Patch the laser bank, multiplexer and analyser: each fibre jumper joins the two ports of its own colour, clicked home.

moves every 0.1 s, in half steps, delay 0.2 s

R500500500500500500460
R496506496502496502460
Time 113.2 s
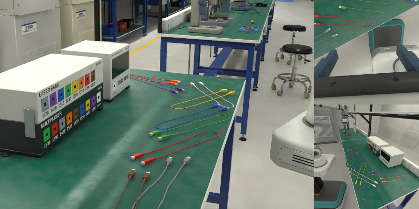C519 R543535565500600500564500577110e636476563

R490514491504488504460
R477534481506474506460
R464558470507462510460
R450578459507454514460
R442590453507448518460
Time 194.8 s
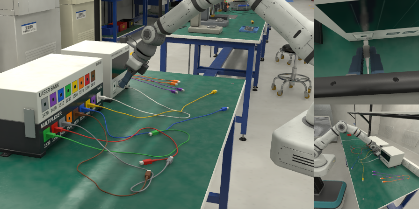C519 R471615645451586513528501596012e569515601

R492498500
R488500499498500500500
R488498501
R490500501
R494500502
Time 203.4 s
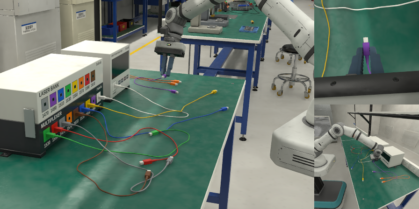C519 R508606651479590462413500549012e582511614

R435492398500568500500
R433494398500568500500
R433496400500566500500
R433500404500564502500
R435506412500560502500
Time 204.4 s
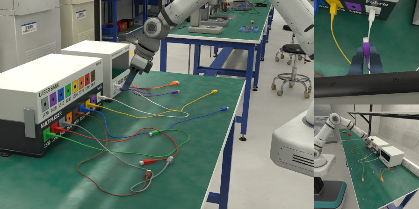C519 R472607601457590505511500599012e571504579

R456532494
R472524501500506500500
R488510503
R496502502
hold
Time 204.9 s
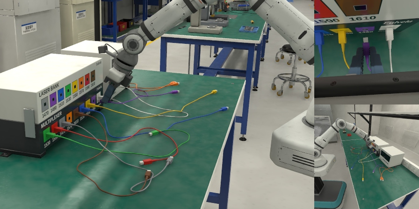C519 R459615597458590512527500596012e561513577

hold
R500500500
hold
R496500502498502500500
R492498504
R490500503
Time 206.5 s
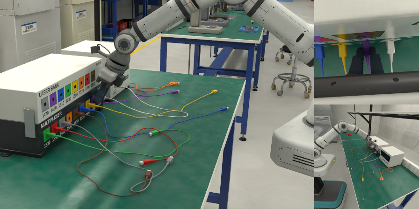C519 R454615598459591511528501596012e558518578

R486502507
R492502504
R498500502
R500500502
R502500502
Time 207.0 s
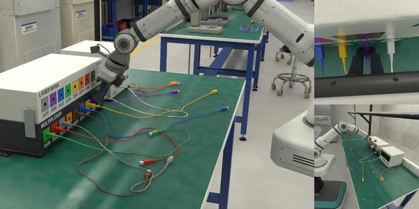C519 R454615598458590511528501596012e558517578

hold
hold
R502500502500502500517
hold
hold
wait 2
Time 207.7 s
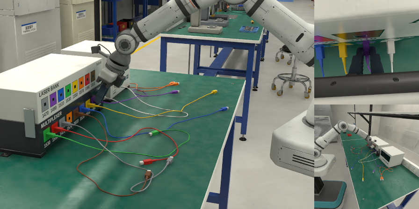C519 R454615598458590511528501596018e559517578

hold
hold
hold
R508488502500504500500
R517476511500510500500
R534470532500524502500
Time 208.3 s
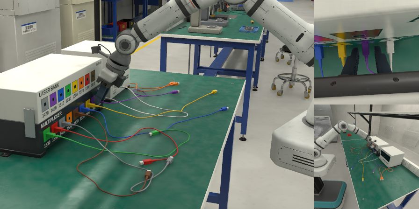C519 R455614599458590512530501596029e559516578

R547470557502538502500
R560476579502548500500
R565482592500552500500
R567488598500554502500
R567492602502554502500
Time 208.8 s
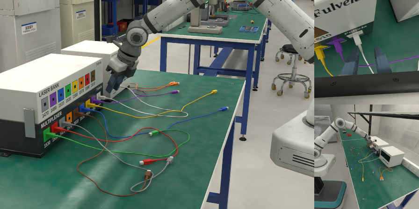C519 R468608615464589527561501579029e567508581

R565496602502554500500
R565500602502554500500
R563504601502554500500
R563504601502554500500
R563506601502552500500
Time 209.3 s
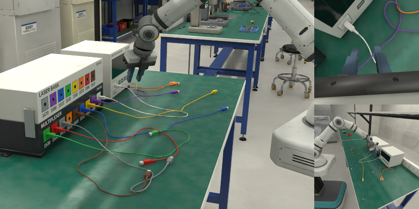C519 R485607643481588542592501540029e571507590

R563508601504552500500
R563512601502552498500
R561514601502550498500
R561516601502550498500
R561516601504550500500
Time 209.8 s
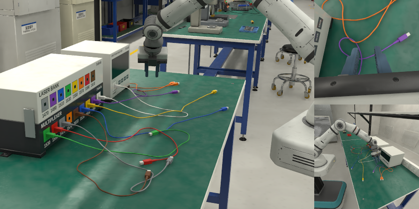C519 R502610671504588548600500492029e570514602

R559522599502546500500
R557526593502544498500
R548528579502536498500
R537528560502526498500
R524524537502516500500
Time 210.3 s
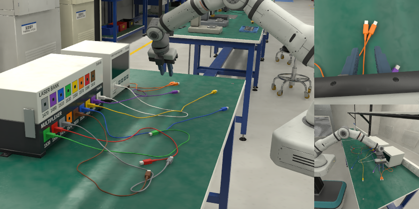C519 R517616696524587543588500452029e570528618

R511520519502508500500
R504510508
R502504502500500500500
hold
R500498498
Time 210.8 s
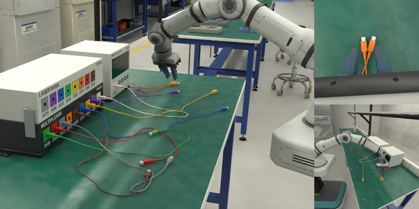C519 R520620702528586542583500445029e569534622

hold
hold
hold
R500498500
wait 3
R502500500504508496504
R504504500509518490500
R508510502511528485500
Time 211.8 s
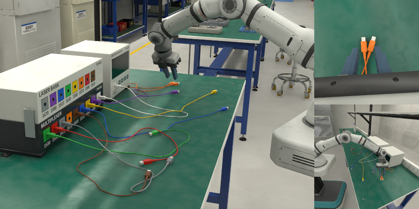C519 R520620702528586542583500444029e569534622

R510514505511534481500
R510522507511530481500
R508530502509524484500
R506526500504514492500
R502518500502504498468
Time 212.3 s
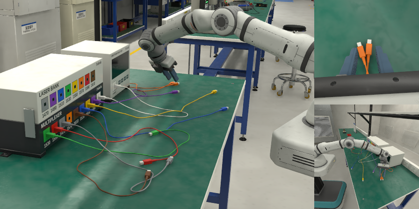C519 R522624703551576540566495425033e562555625

hold
hold
hold
hold
hold
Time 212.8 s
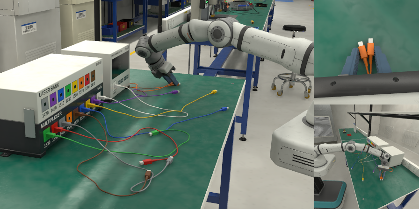C519 R523627703554575539563495422025e561558625

hold
hold
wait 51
R500502500500502500510
R500502500500502500506
R500502500500500500500
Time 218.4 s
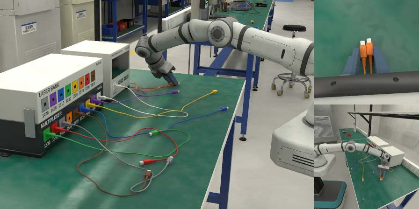C519 R523627703554575539562495422024e561559625

hold
hold
hold
R498496500
R494486498498502502500
R488476493495514512500
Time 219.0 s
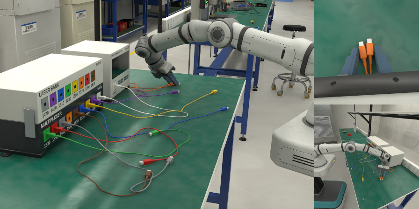C519 R523627703554575539562495422030e561558625

R488470493493528524500
R490474495491532526500
R494484498493526522500
R498492500497518514500
hold
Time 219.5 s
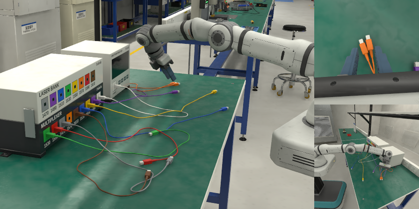C519 R520621702547585523545499411030e563563628

hold
hold
hold
R498496498500496500503
R498492498500490500500
R500486498500478500500
